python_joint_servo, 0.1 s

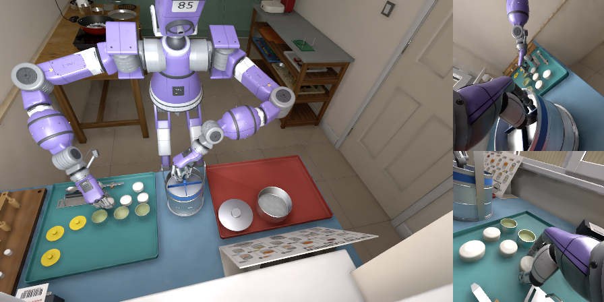R joints 89 79 -103 100 113 -10 -21, 438 -313 26, -3 28 -96, 94 32 6, 21, tips 15 21 124, 15 70 125, 6 43 67, -10 41 59. L joints 103 39 -98 118 57 -39 2, 435 -21 127, 24 -4 -97, -11 99 -7, 6, tips 15 -34 124, 24 -54 126, 7 -57 125, -10 -43 56. Torso joints 416. Base. Camera 990 -51 879, -65 22 -73, 22 97 10
right.servo_j([1.550, 1.372, -1.803, 1.752, 1.969, -0.179, -0.375])
right.gripper.move(0.021)
right.move_thumb(0.015, 0.021, 0.124)
right.move_index(0.015, 0.070, 0.125)
right.move_middle(0.006, 0.043, 0.067)
right.move_ring(-0.010, 0.041, 0.059)
left.servo_j([1.800, 0.684, -1.719, 2.059, 0.990, -0.676, 0.033])
left.gripper.move(0.006)
left.move_thumb(0.015, -0.034, 0.124)
left.move_index(0.024, -0.054, 0.126)
left.move_middle(0.007, -0.057, 0.125)
left.move_ring(-0.010, -0.043, 0.056)
torso.move(0.416)
base.move(0.000, 0.000, 0.000)

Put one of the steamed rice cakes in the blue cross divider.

right.gripper.move(0.005)
right.move_thumb(0.015, 0.030, 0.123)
right.move_index(0.015, 0.063, 0.124)
right.move_middle(0.006, 0.043, 0.066)
right.move_ring(-0.010, 0.041, 0.057)
left.gripper.move(0.016)
left.move_thumb(0.015, -0.032, 0.124)
left.move_index(0.024, -0.066, 0.125)
left.move_middle(0.007, -0.061, 0.126)
left.move_ring(-0.010, -0.042, 0.061)
